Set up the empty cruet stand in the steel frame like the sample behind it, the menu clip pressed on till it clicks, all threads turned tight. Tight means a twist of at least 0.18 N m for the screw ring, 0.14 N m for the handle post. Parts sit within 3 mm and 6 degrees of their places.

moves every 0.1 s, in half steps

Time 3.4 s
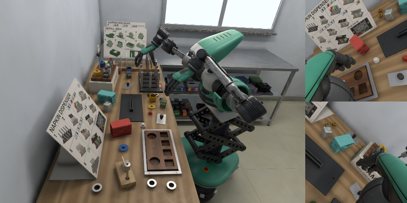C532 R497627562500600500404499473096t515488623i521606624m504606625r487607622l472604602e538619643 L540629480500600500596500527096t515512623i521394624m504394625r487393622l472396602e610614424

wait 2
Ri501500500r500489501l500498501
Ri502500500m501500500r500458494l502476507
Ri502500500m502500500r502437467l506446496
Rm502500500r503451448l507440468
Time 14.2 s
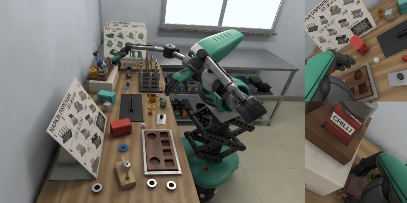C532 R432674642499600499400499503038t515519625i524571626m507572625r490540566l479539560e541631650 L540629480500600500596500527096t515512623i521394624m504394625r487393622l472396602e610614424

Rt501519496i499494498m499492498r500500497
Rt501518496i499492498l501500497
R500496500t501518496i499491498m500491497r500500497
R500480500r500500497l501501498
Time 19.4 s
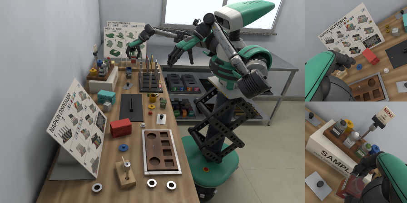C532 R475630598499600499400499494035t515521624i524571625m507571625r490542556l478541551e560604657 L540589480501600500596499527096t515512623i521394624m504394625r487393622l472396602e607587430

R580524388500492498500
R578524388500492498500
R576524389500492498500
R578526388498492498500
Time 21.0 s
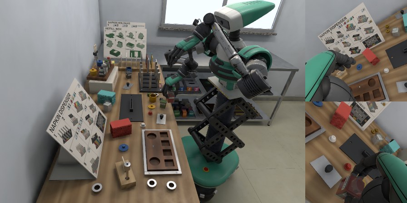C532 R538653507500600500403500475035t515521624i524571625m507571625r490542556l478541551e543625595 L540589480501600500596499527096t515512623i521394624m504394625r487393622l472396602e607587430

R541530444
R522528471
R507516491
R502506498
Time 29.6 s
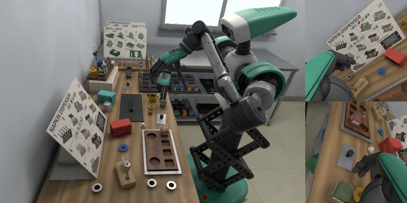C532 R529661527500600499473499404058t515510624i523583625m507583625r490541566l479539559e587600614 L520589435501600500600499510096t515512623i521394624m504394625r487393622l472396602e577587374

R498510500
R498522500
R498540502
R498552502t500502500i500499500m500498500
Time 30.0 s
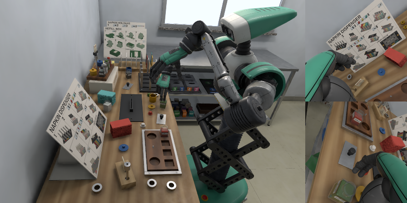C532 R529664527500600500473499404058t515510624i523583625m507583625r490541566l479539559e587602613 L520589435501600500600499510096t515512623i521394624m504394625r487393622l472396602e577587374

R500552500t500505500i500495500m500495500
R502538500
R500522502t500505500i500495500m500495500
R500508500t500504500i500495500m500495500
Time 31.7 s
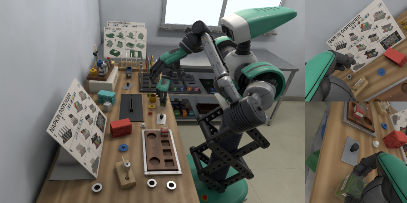C532 R528671526500600500470500405035t515521624i523571625m506571625r491541561l479540555e585604613 L520589435501600500600499510096t515512623i521394624m504394625r487393622l472396602e577587374

R499450405500526500500r499500497l500500498e442524472
R499450389500532500500e423532454
R500454381500538500500e408542436
R500456379500542502500r500501499l500501499e402546417
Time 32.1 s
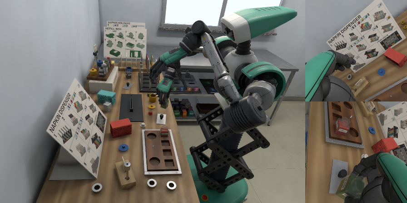C532 R528660504500600501449501414035t515521624i523571625m506571625r490540558l479540552e570611604 L520589435501600500600499510096t515512623i521394624m504394625r487393622l472396602e577587374

R500458379498546502500
R500456381498546502500
R500460381500546500500r500501499l500501499
R502462381500546500500e421514347
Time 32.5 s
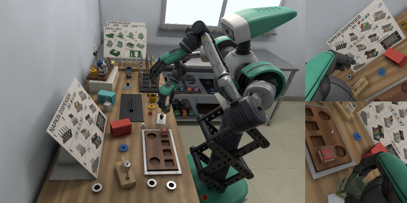C532 R528651479500600500425500434035t515521624i523571625m506571625r490541557l478541551e550619580 L520589435501600500600499510096t515512623i521394624m504394625r487393622l472396602e577587374

R502466379500548500500e436502339
R502470379500546502500r500502499e455494335
R501480377500544502500e476492336
R500494379500540502500e495490345
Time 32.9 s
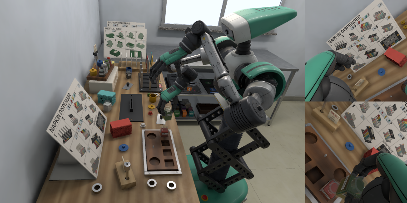C532 R528646457500600500409500459035t515521624i523571625m506571625r490543556l478542551e540618546 L520589435501600500600499510096t515512623i521394624m504394625r487393622l472396602e577587374

R501526401500536500500e510498378
R502556429500530500500e511494416
R501582462500524500500e506486455
R498592486500520500500e505496477
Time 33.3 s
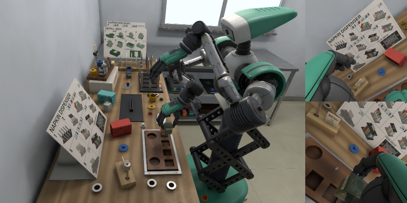C532 R528655438500600501401500484035t515521624i523571625m506571625r490544556l478542551e542616526 L520590435501600500600499510096t515512623i521394624m504394625r487393622l472396602e577587374

R498578500500516500500e507512491
R500554502
R500526502498504500500
hold
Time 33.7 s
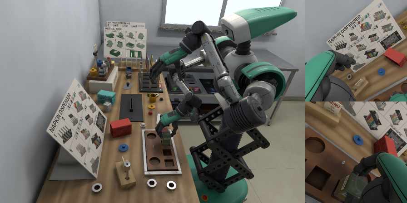C532 R528667437500600501400500491035t515521624i523571625m506571625r490544556l478542551e543619525 L520589435501600500600499510096t515512623i521394624m504394625r487393622l472396602e577587374

hold
hold
R500500500
R500502500500498500500
R500506500
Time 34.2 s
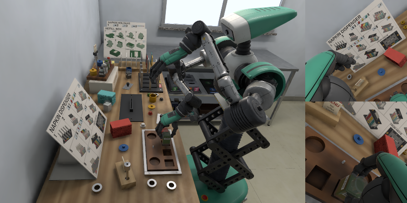C532 R528667438500600500400500491035t515521624i523571625m506571625r490544556l478542551e543619525 L520589435501600500600499510096t515512623i521394624m504394625r487393622l472396602e577587374

R500508500502498502500
R500510500
R500510500
R500512502
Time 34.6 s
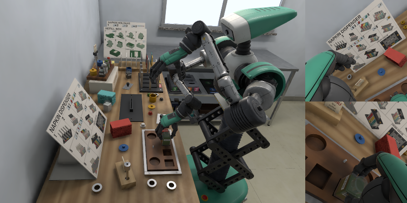C532 R528669438499600501400499490035t515521624i523571625m506571625r490544556l478542551e543620525 L520589435501600500600499510096t515512623i521394624m504394625r487393622l472396602e577587374

R500512502
R500510500
R500510500
R502510500
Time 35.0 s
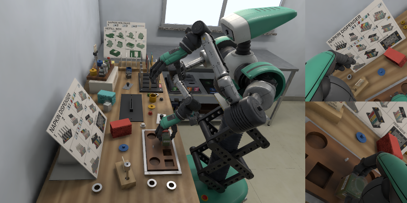C532 R528672438499600501400499490035t515521624i523571625m506571625r490544556l478542551e544621525 L520589435501600500600499510096t515512623i521394624m504394625r487393622l472396602e577587374

R500510500
R500504500
hold
R500500500
hold
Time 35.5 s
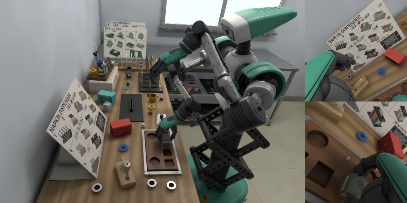C532 R528673438499600501400499490035t515521624i523571625m506571625r490544556l478542551e544622525 L520589435501600500600499510096t515512623i521394624m504394625r487393622l472396602e577587374

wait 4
Rt500510498i500495499m500495498
R500500500500502500500t500501500i500499500m500499500
Rt500499500i500501500m500501500
Rt500499500i500502500m500502500
Rt500499500i500502500m500502500
Rt500498500i500503500m500503500
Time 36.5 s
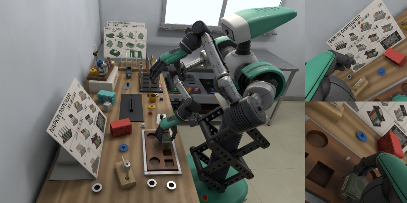C532 R528673438499600501400499491039t515518624i524573625m506573625r490544556l478542551e544622525 L520589435501600500600499510096t515512623i521394624m504394625r487393622l472396602e577587374

Rt500494500i500506500m500506500r500499502l500499501
Rt500496500r500498506l501498505
R500486500r500498504l500499504
R500468500t500501500r500497504l501498504
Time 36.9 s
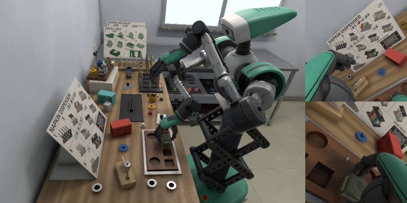C532 R528671438499600501400499491050t514514624i524579625m507579625r490541560l478540555e544621525 L520589435501600500600499510096t515512623i521394624m504394625r487393622l472396602e577587374

R500438502t501496500i500505500m500505500r500498504l501498503
R499408504500502500500l501499503e484458502
R490402528500506500500e474438520
R480420561500508500500r500500502l500500501e473446550
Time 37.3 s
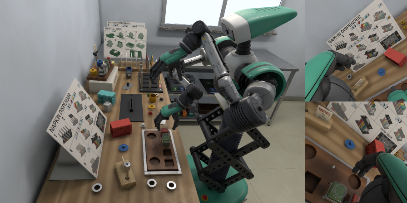C532 R526654441499600501400499494058t515511624i524583625m507583625r490539564l479539558e541613526 L520589435501600500600499510096t515512623i521394624m504394625r487393622l472396602e577587374

R468448593500512498500l500500501e477470582
R459468617500514498500r500501501l500500501e484488603
R455482629500516498500r500501501e493496614
R453490632502518500500e504496617
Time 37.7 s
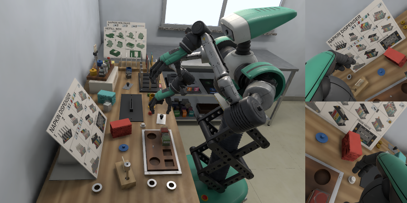C532 R520648462499600500400499502058t515510624i524583625m507584625r490540566l479539559e537609546 L520590435501600500600499510096t515512623i521394624m504394625r487393622l472396602e577587374

R453492632502520500500e513496613
R455494631502520500500e521494612
R455498631502522498500e531494607
R455496629500522498500e538490602
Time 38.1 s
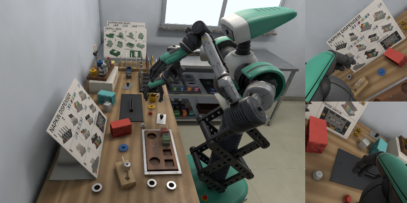C532 R509647492500600500402500519058t515510624i524583625m507584625r490540566l479539559e542608570 L520589435501600500600500510096t515512623i521394624m504394625r487393622l472396602e577587374

R455498629500524500500e543488595
R455500629502524500500e548488588
R455498629502524500500e554490582
R455498629500524500500e554486571
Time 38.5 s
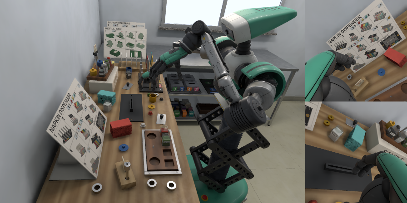C532 R500646518500600500406500535058t515510624i524583625m507584625r490540566l479539559e552606588 L520589435501600500600499510096t515512623i521394624m504394625r487393622l472396602e577587374

R455500629500524500500e553484563
R455498629500524500500
R455500629502524500500
R455502629502526500500
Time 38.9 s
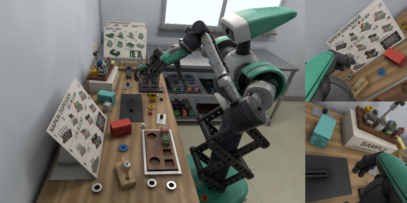C532 R492646542500600500413500549058t515510624i524583625m507584625r490540566l479539559e563603600 L520589435501600500600499510096t515512623i521394624m504394625r487393622l472396602e577587374

R455502629500526500500
R455500627500524502500
R457502629500522502500
R457502629500522502500
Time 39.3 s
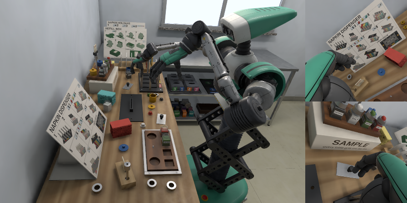C532 R481647572500600499424501564058t515510624i524583625m507584625r490540566l479539559e570602606 L520589435501600500600499510096t515512623i521394624m504394625r487393622l472396602e577587374

R455504629500522500500
R455504627502522500500
R455506627502520502500
R455508627502518502500e489494493
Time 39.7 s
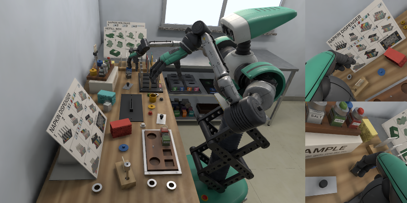C532 R472648599500600499434501575058t515510624i524583625m507584625r490540566l479539559e571602606 L520589435501600500600499510096t515512623i521394624m504394625r487393622l472396602e577587374

R455512627500518502500
R455516625500516502500
R461532610502514502500
R469550585502512502500
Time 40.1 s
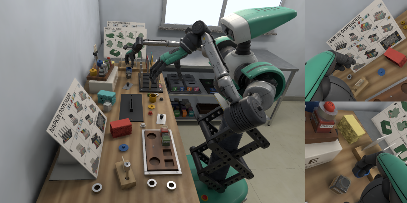C532 R464652621500600498442502581058t515510624i524583625m507584625r490540566l479539559e565602602 L520589435500600500600500510096t515512623i521394624m504394625r487393622l472396602e577587374

R481554551502508502500
R491546519502504502500
R496530501502502502500
hold
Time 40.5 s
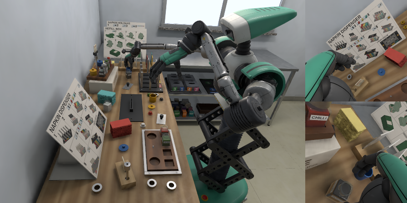C532 R462661628500600499445501584058t515510624i524583625m507584625r490540566l479539559e561606598 L520589435501600500600499510096t515512623i521394624m504394625r487393622l472396602e577587374

R500502498
hold
hold
R498508500
R496518499
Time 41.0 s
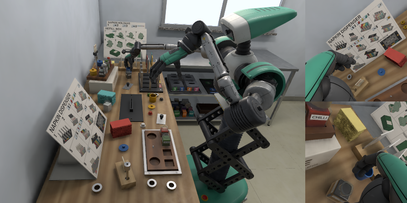C532 R462662628500600499445501584058t515510624i524583625m507584625r490540566l479539559e561606598 L520589435501600500600499510096t515512623i521394624m504394625r487393622l472396602e577587374

R496534499
R498548498t500501500i500499500m500499500
R500550500t500505500i500495500m500495500
R500540500
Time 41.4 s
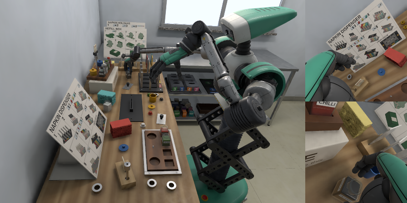C532 R461671627500600499445501584055t515512624i524582625m507582625r490540566l479539559e559609595 L520589435501600500600499510096t515512623i521394624m504394625r487393622l472396602e577587374

R500524500t500505500i500495500m500495500
Rt499504500i500495500m500495500
Rt499504500i500495500m500495500
R500498500t500504500i500495500m500495500
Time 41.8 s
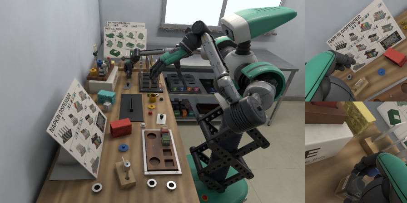C532 R461674627500600499445501584043t515517624i524575625m506575625r490540566l479539559e559611594 L520589435501600500600499510096t515512623i521394624m504394625r487393622l472396602e577587374

Rt500504500i500495500m500495500
Rt500504500i500495500m500495500
Rt500499500i500499500m500499500
Rt501507499i500497499m500497499r500500499
Rt501514498i499495499m500495498r500500497l500501498
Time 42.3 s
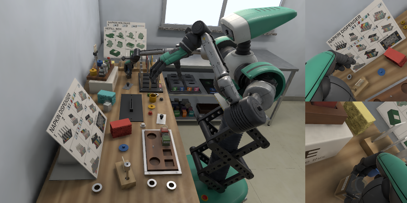C532 R461674627500600499445501584038t515519624i524571625m507571626r490540566l479539559e559611594 L520589435501600500600499510096t515512623i521394624m504394625r487393622l472396602e577587374

Rt502519496i499492498m499492497l501500497
Rt501517496r500500497l501501497
R500486500t501518496i499490498m500491497r500500497l501501497
R500468500502498500500
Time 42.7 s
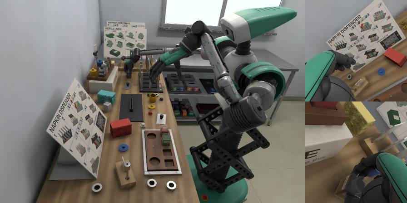C532 R461673627499600499445501584035t515521624i524571625m506571625r491540561l479540555e559610595 L520589435501600500600499510096t515512623i521394624m504394625r487393622l472396602e577587374

R502434498502494500500r499500497l500500498
R503402492500490500500e520460530
R508390467498488500500r500501497l500500498
R515404429500486500500
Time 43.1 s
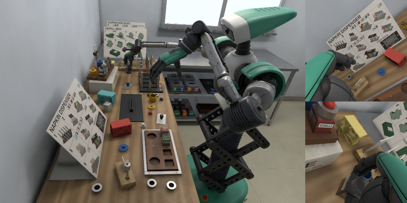C532 R461657625499600499440500580035t515521624i524571625m507571625r490540559l479540553e563604600 L520589435501600500600499510096t515512623i521394624m504394625r487393622l472396602e577587374

R522430396500484500500
R525454375500484498500r499501498l500501499
R526476367498482498500
R526488363498480498500e502496502
